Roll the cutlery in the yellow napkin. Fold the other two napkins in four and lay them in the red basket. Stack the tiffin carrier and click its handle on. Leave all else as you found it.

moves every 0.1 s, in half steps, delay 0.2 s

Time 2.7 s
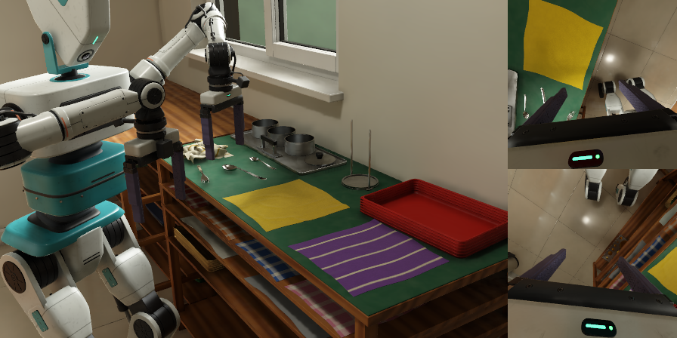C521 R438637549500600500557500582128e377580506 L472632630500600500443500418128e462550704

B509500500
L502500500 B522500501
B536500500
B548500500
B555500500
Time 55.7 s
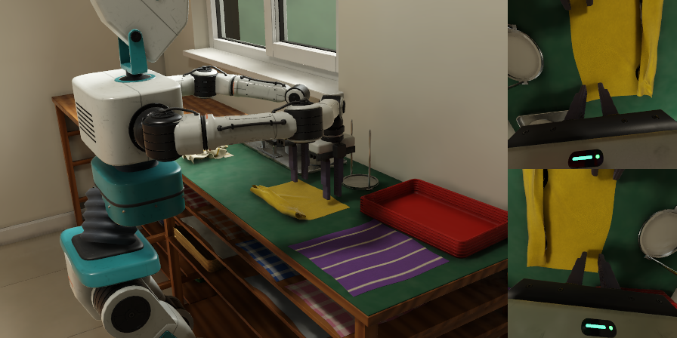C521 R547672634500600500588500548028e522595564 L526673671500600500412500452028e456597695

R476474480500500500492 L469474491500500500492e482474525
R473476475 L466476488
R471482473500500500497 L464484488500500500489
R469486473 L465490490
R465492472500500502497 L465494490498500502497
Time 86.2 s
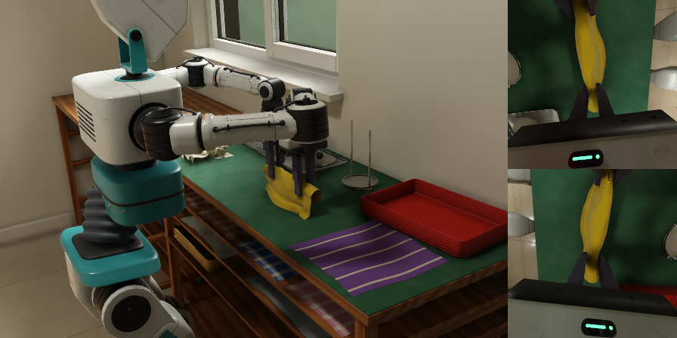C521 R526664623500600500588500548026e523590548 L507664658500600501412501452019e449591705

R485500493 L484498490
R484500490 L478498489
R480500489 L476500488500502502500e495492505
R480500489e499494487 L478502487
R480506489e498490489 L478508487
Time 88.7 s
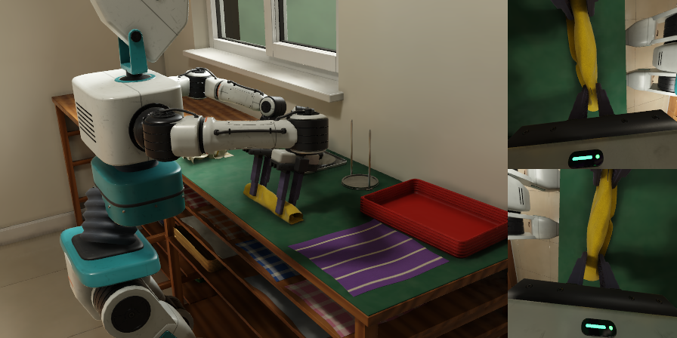C521 R511674615477596487585526546026e523596549 L492674649477596487415473454019e449599704

R503500503494500509500 L503500503496502509500
R505500503494500507500 L505500503496500507500
R505500503497500505500 L505500503496500507500
R506500501499500504500
R504500501499502504500 L502500500497500503500
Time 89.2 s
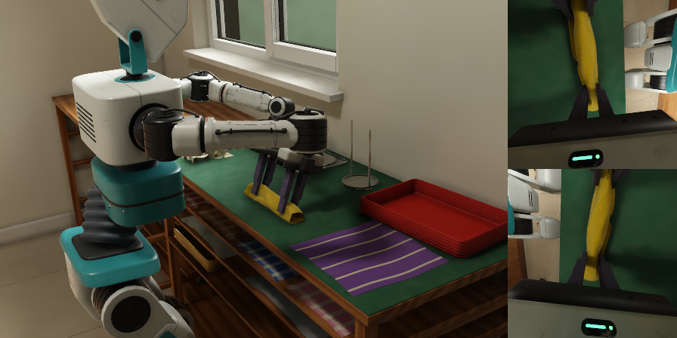C521 R512674615469594483582535545026e523598553 L493674650469593483418464455019e451602702

hold
hold
L500498500
hold
R502498500500500498490 L500498500500502500491
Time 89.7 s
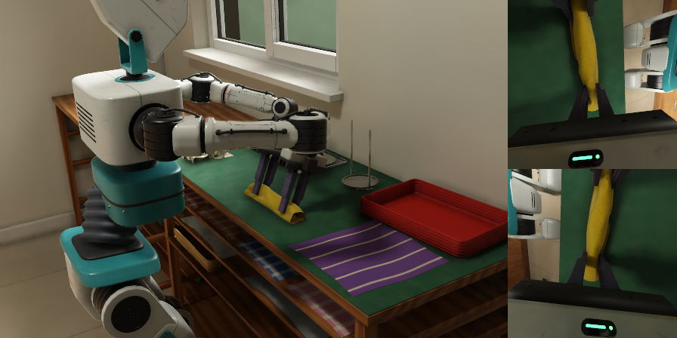C521 R513674616467593483581537544026e523598554 L494675650467592481419462456019e452602700

R502498500500500498490 L502498502502502498500
R502500500500500498500 L502500502503500497505
R504500501501500496510 L502500500503500497500
R503498503501500496511 L503498503503500495515
R503498503501500494500 L503498503504500493500
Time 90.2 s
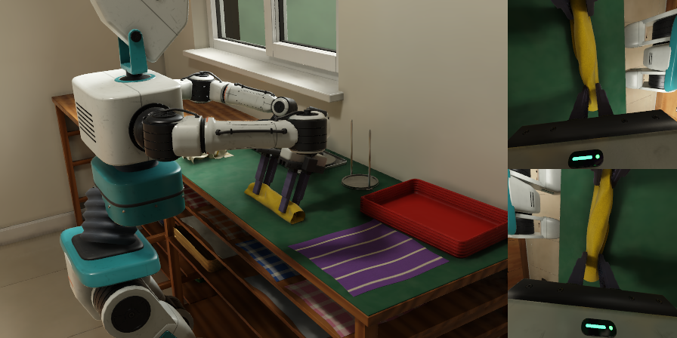C521 R513674616468593483582536545026e523598554 L494674650468593483418464455016e452602700

R503498503504500493515 L505500503504500493505
R505500503504500493500 L503500503504500493500
R505500503504500493504 L503500503504500493504
R504500501504500493500 L505500503504500493500
R504500501504500491504 L506500501504500493505
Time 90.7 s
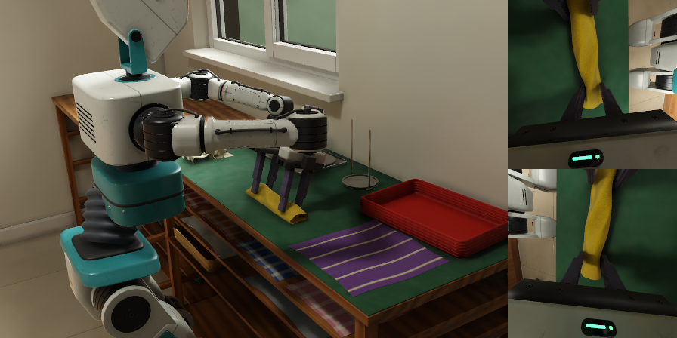C521 R514674617474595485584530546045e523597553 L495674651474596486416471454041e451600702

R503500503506500491500 L505500503504500493500e497486505
R505500503506500493505 L503500503504500493505
R506500501504500493500 L504500501504500491500
R504500501504500493505 L504500501504500491505
R503500503504500493500 L505498503504500493500
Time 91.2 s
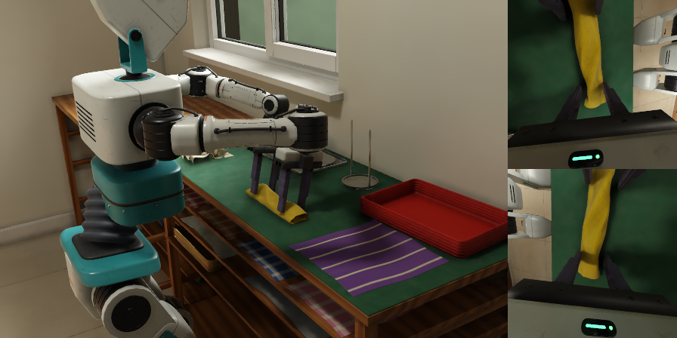C521 R516674617482598490586521547054e523596550 L497674652482598490414479453051e450598704

R505500503504500491504 L505500503506500493505
R503500503504500493500 L503500503506500493500
R502500500504500493507 L502500500504500493507
R502498500506500493500 L502498500504500491500
R500496500506500491507 L500496500504500491509
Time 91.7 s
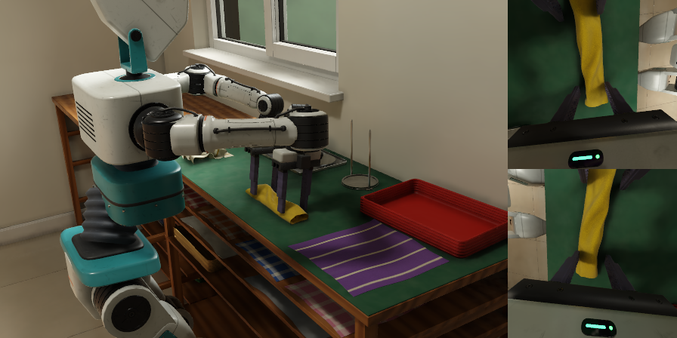C521 R517674618489599493587513548070e523595548 L498674652489599495413488452068e449596705

R498494500504500491500 L498494500504500493500
R498492500504500493500 L498492500504500493500
R498490500503500495500 L498490500503500495500
R498486500 L498486500503500497500
R498484500500500498500 L500484500
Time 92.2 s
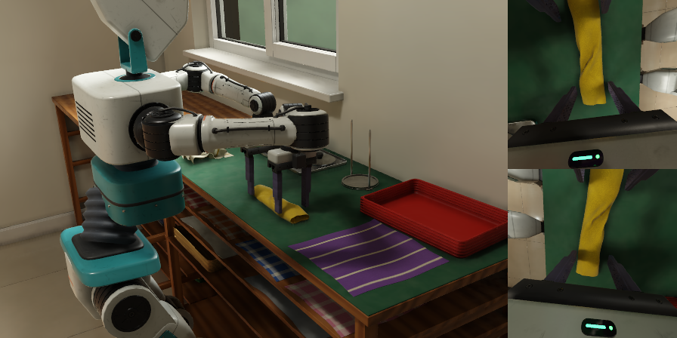C521 R516673618497600498588504548077e523593545 L498672652497600498412497452077e448594707

R500480498500500498503 L500480500500500498503
R500478498500500498500 L498476500500500498500
R498476500500500498500 L498476500500500498500
R500476500502500498500 L500478498
R500478500 L500478498502500498500
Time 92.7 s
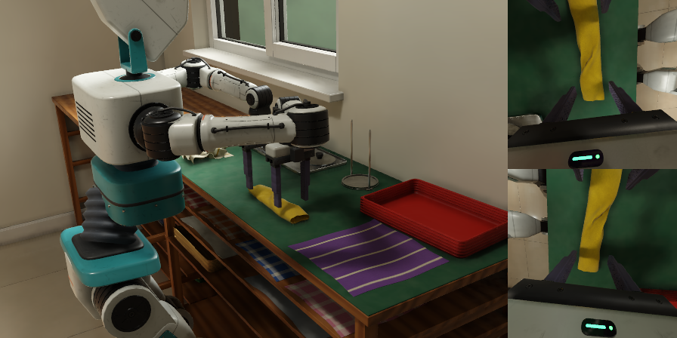C521 R516667617499600499588501548078e523591544 L497667652500600500412499452080e447592707

R500482500 L500482500
R500488500 L500488500
hold
R500498500500500498500
R500500500 L500500500
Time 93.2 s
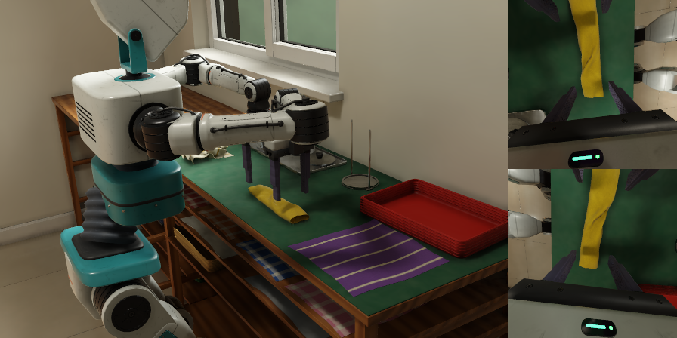C521 R516662617500600500588500548080e522589543 L497662652501600501412501452080e447589707

hold
hold
hold
R498490502500500502495 L498490502500500500495
R498476502500500502484e499484506 L497478505500500500484
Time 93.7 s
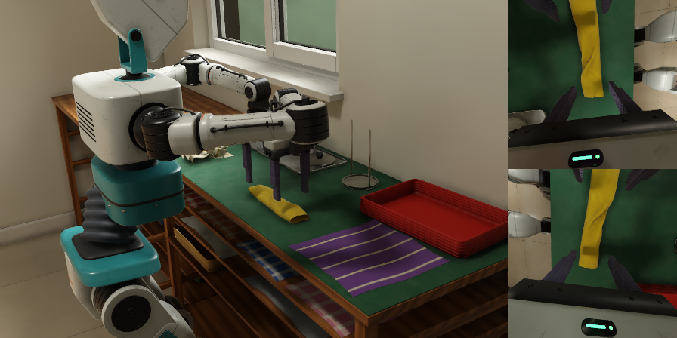C521 R516662617501600500588499548080e522588543 L497662652500600501412501452080e447589707

R495466503e498476502 L494466509498500500500
R493460505500500500475 L489460512498500500475e485476513
R490462506 L484462515e482474514
R490466508500500500492 L481466520500500502485
R488470510 L478470526
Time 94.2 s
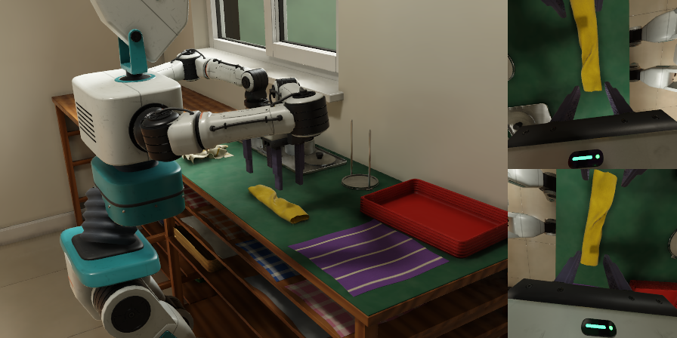C521 R515654618500600500588500548055e522584543 L495654654501600500412501452055e445585709

R485472513500500500491 L477472530500500500492
R480476516 L472476533
R480480518500500500495 L469480536500500502495
R480486518 L469484536
R482490516500500502497 L474490533500500500497
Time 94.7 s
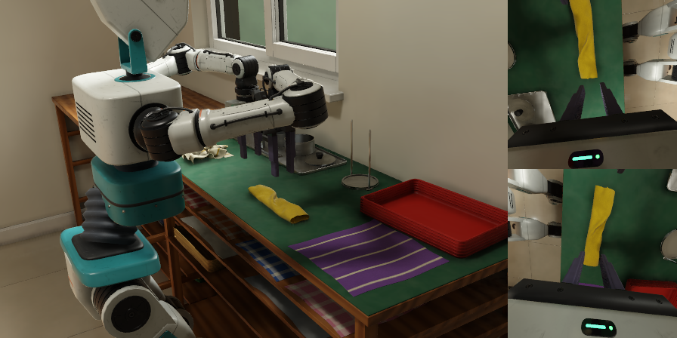C521 R511647622500600500588500548033e521580547 L489647662501600500412500452033e437581716

R487494513 L480496524
R492498508 L486498517
R495500505
L498500502
R500500500
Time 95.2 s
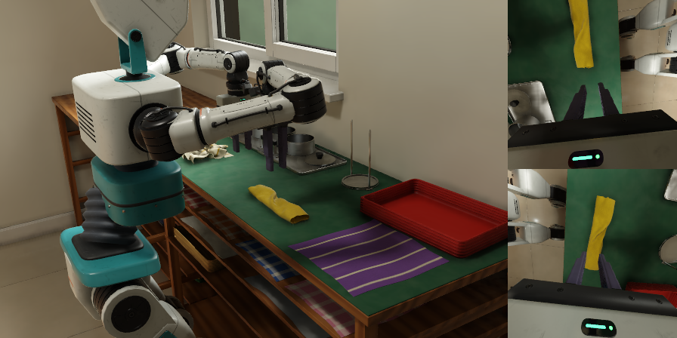C521 R507645625499600500588501548030e521579551 L483645669501600499412500452030e429581722

hold
hold
B500500503
B500500509
B500500515
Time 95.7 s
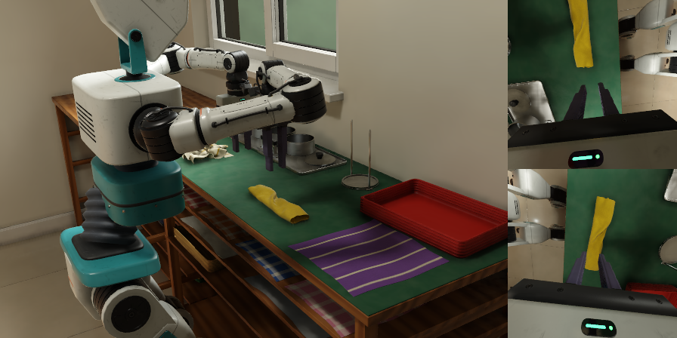C521 R507645625499600500588501548030e521579552 L483645669500600500412500452030e429581722

B500500521
L500500502 B500500527
R500500502 B500500534
B500500539
B500500544
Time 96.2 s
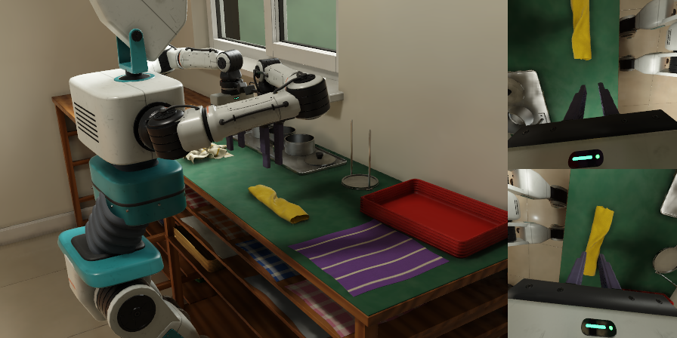C521 R504645633499600500584501555030e524579559 L477645675500600500416500445030e421581723

B500500549
B500500555
B500500559
B500500563
B500500567
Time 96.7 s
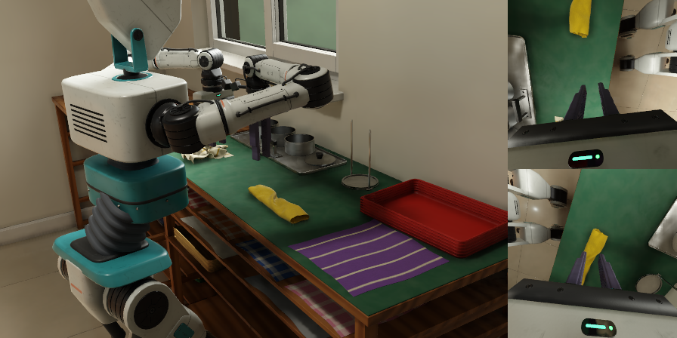C521 R496645651499600500572501570030e529579581 L461645687501600500428500430030e398581724

L498500502 B500500571
B500500574
R498500502 B500500577
B500500579
B500500580
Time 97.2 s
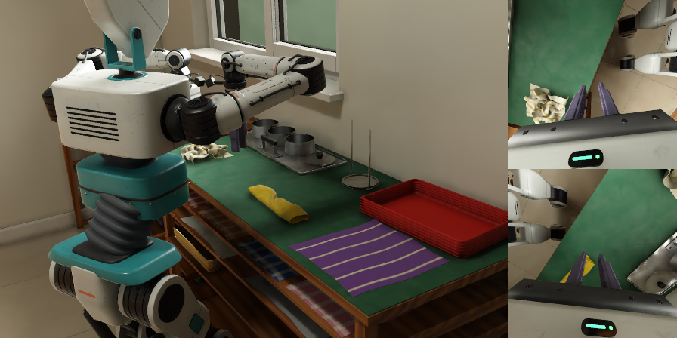C521 R478645673500600499551501586030e529579614 L435645699501600500449500414030e365581717

B500500582
B500500583
B500500584
B500500584
B500500583
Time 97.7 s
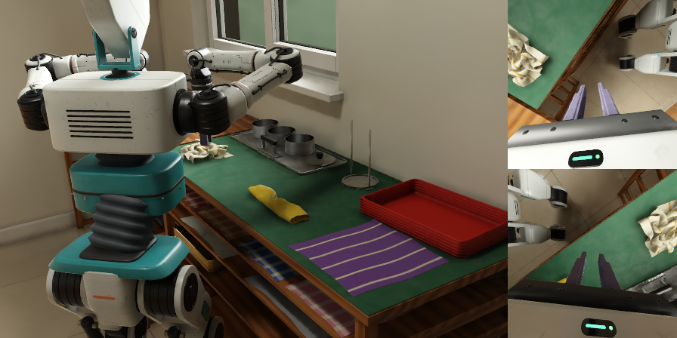C521 R451645692500600499521501598030e518579652 L402645703501600500479500402030e330582699

B500500582
B500500580
B500500578
B500500576
B500500574
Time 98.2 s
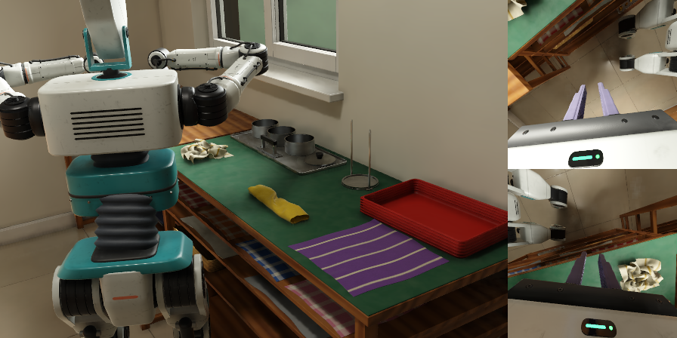C521 R419645702500600499490501599030e495579684 L369645696501600500511500401030e302582670

B500500571
B500500567
B500500563
R502500500 L502500500 B500500559
B500500554
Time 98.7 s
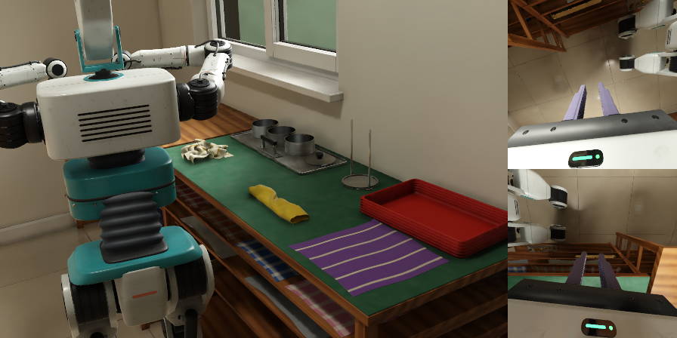C521 R390645701500600499463501593030e468579706 L344645683501600500537500407030e286582638

B500500549
B500500544
B500500539
B500500533
B500500527
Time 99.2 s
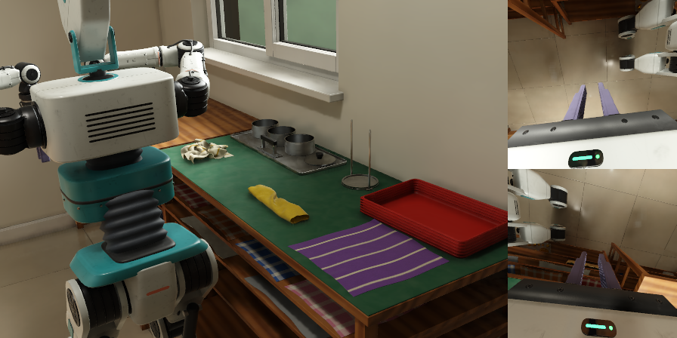C521 R371645696500600499446501584030e445579716 L329645669501600501554500416030e280581613

R502500500 B500500521
B500500515
L502500502 B500500509
B501500503
B508500500
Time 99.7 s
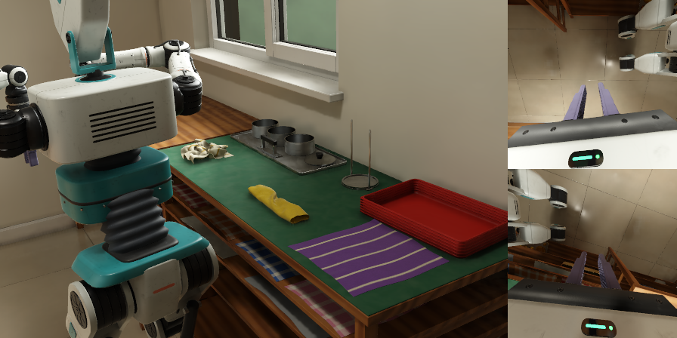C521 R363645693500600499439501579030e433579719 L323645662501600501561500421030e279582601

B520500499
B533500500
B543500500
B551500500
B558500500
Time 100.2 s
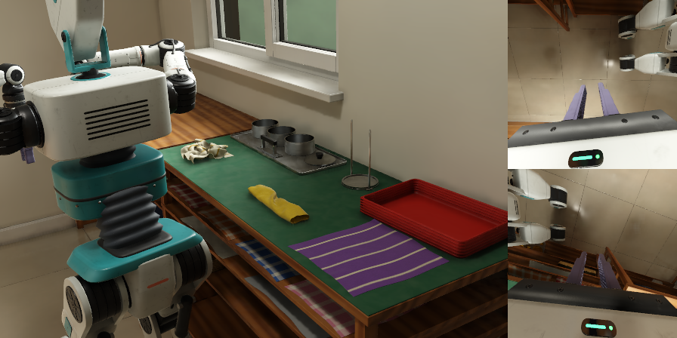C521 R356645701500600500439500579030e428579726 L317645671500600501562500421030e275581607

R500500502 B562500500
B563500500
B561500500
B557500500
B552500500
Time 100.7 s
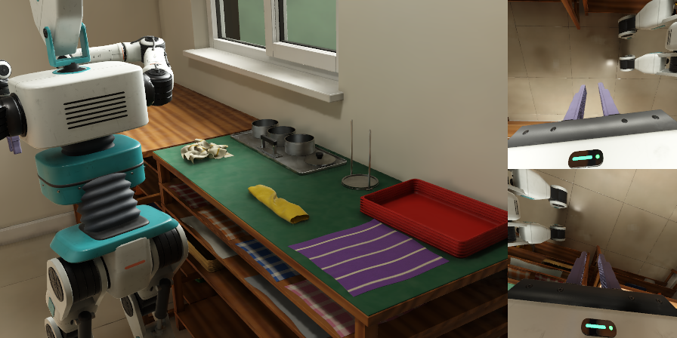C521 R336645728500600499439501579030e409579751 L297645697500600500561500421030e255581633

B544500500
B533500500
B521500500
B509500500
B502500498
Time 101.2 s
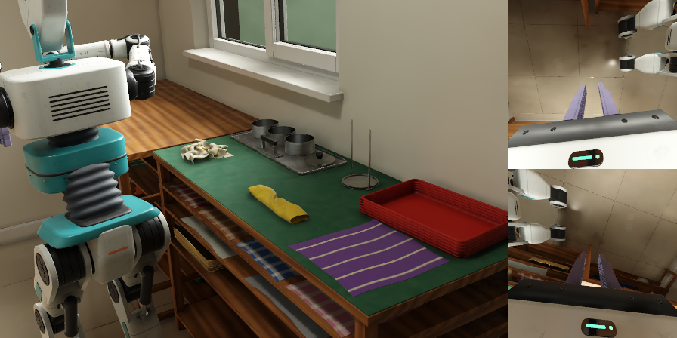C521 R321645747500600499439501579030e392579772 L282645717501600500561500421030e239581654

B500500493
B501500486
B502500479
B502500473
R502500500 B502500467
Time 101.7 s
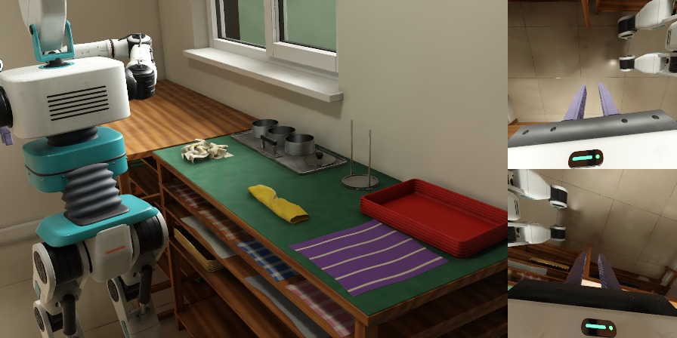C521 R323645749500600499441501581030e393579774 L283645720500600500559500419030e238581659

B503500462
L502500502 B504500456
B504500451
B504500446
B504500441
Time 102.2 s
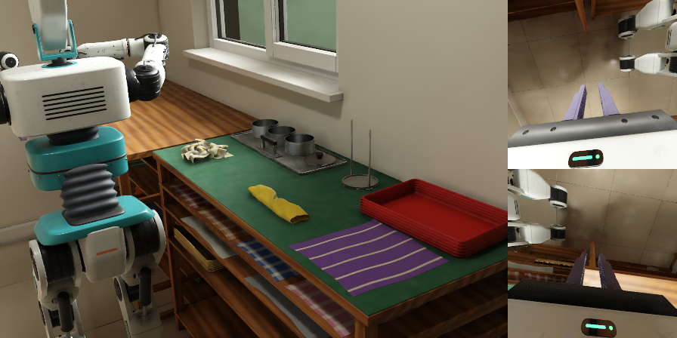C521 R337645756500600499453501588030e409579770 L293645733501600500547500412030e239581677

B504500437
R502500500 L500500500500502500500 B504499433
B505499429
B505500426
L502500500 B505500424
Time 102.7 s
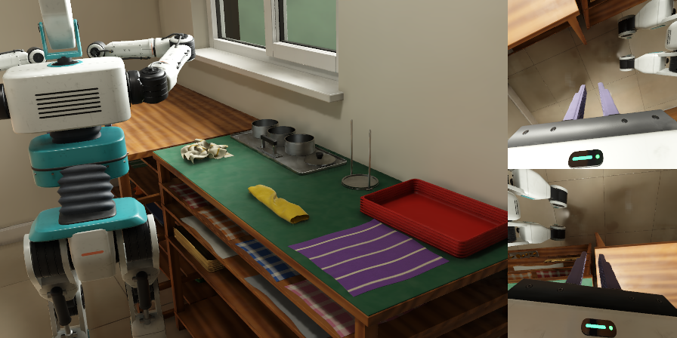C521 R361645761500600499476501597030e434579758 L313645749501600500524500403030e247581707

B505500422
B505499419
B506499417
B506500417
B506500417
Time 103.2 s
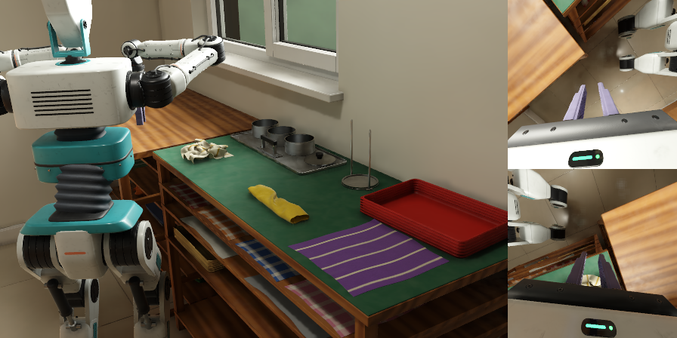C521 R393645759500600499506501600030e460579735 L343645763501600500493500400030e267581742

B505499417
B505499418
B505500419
B506500420
B506500422
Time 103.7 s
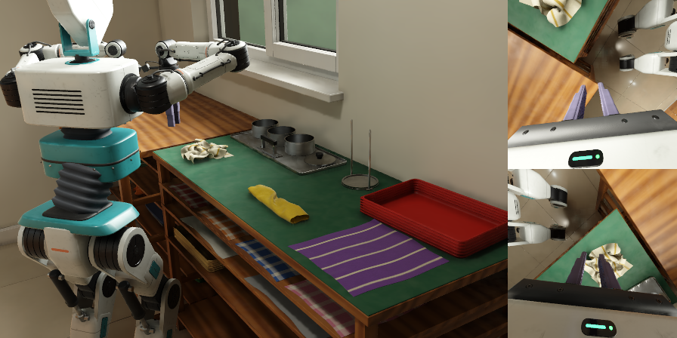C521 R424645747499600500537501593030e480579703 L377645766500600500462500407030e299581770

B505500424
B505499427
B505499431
B504500435
B504500439
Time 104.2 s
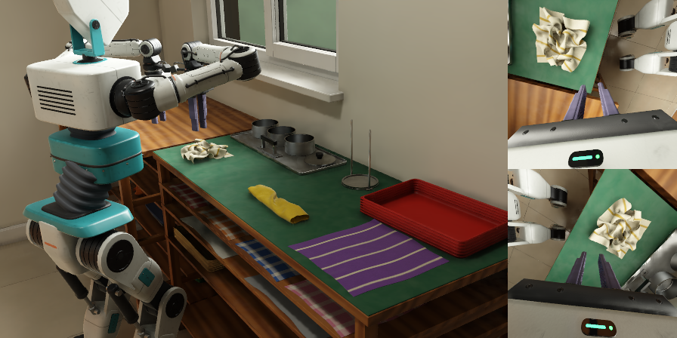C521 R447645728499600500563501578030e488579669 L408645760500600500437500423030e335581787

B504500443
B504500448
L500500502 B503500453
L498500502 B502500459
B502500464
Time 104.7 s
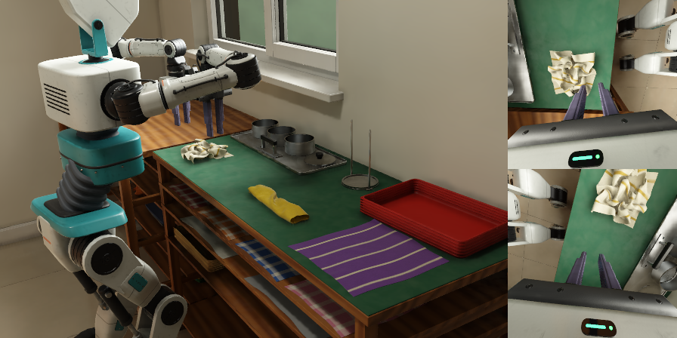C521 R461645710499600500578501562030e488579642 L430645749500600500421500438030e365581792

R500500502 B502500470
B502500476
B501500483
R498500502 L498500502500498500500 B501500489
hold
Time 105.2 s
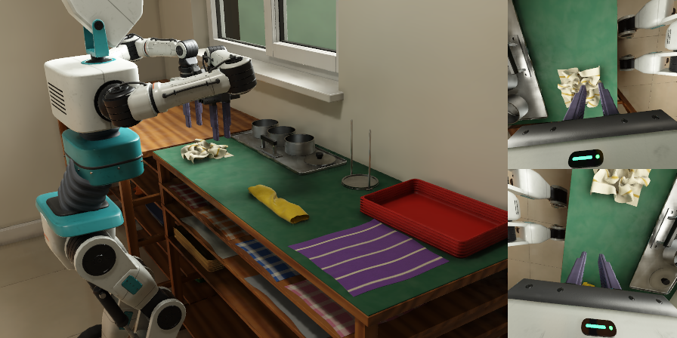C521 R466645699499600500585501552030e484579627 L440645742500600500414500448030e382582792

hold
hold
hold
R499500514 L501500513
R500502529502500500500 L504502526498500500500
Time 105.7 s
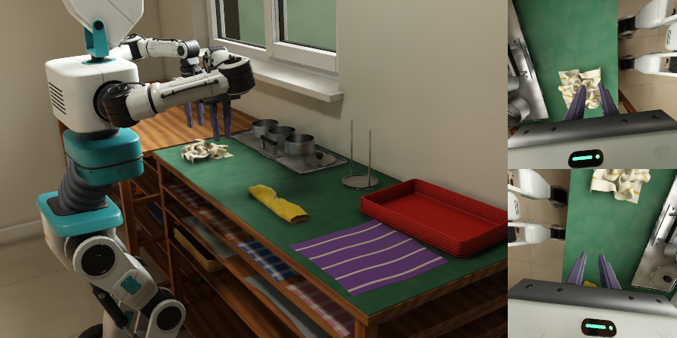C521 R466645698499600500586501551030e484579625 L441645741500600500414500449030e385582792

R498504545503502503500 L505504540497502497500
R497506557505502503500 L507506549495502497497
R496508563506502501500 L509510553495502497500
R498512565508502502497 L509512553495502497500
R498516563507502504500 L509514551495502497500
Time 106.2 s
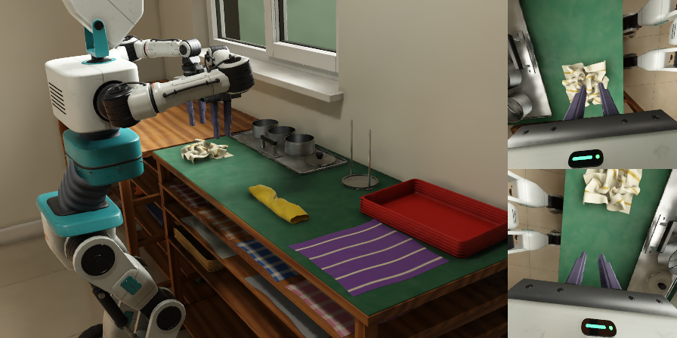C521 R466646709497600502586501551030e483580633 L442646751502600496414500449030e380584795

R499518561507502504500 L509516549495502497500
R500518562508502502500 L510520547495502497500
R501520558506502501500 L511520543497502495500
R502522556506502501500 L510522539497502497500
R500524553 L510524537498502498497
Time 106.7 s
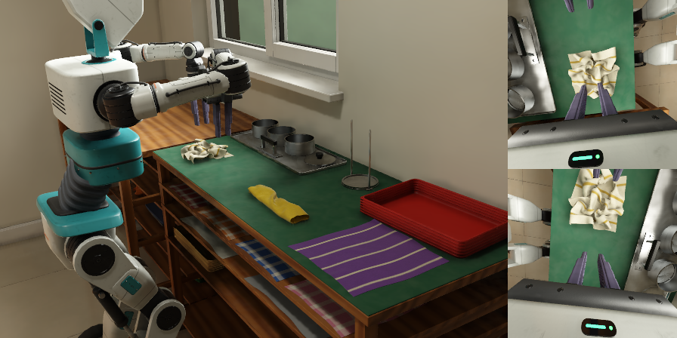C521 R465650727495600508587501549027e481584646 L445651765505599491413499451027e372588798

R500528553 L511528535
R501534551502502498497 L511534535500500500500
R503540550 L509540533e500510500
R504542546502500500500 L510542529500500500496
R503540540502500500497 L509538523
